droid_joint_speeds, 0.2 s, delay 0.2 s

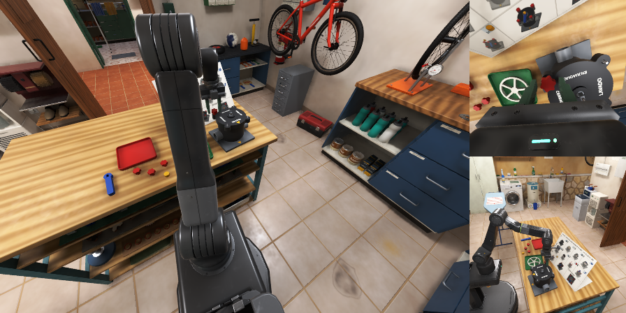R joints 12 36 65 0 79 169, 593 -184 160, 0 0 -100, -3 -100 0, 44. Torso joints 386. Base. Camera -94 -29 586, 62 -24 -74, -36 -93 0

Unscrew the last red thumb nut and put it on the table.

[-0.01, -0.01, 0.01, 0.00, 0.00, 0.01, 0.97, 0.000, 0.000, 0.000, 0.00]
